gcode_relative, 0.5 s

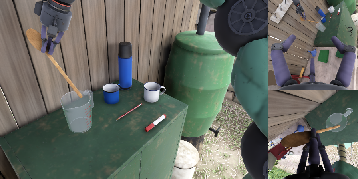R 518 -643 355, 43 -4 -90, -65 -70 -28, 13. L 500 23 377, -10 -98 -16, -92 15 -37, 102. Camera 257 -32 595, -5 -83 -55, -100 4 2

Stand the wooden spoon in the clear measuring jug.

T1 G91 G1 X2.4 Y-2.4 Z0.4 A-1.0 B0.1 C0.8 S7.3
T2 G91 G1 X-0.2 Y0.2 Z0.1
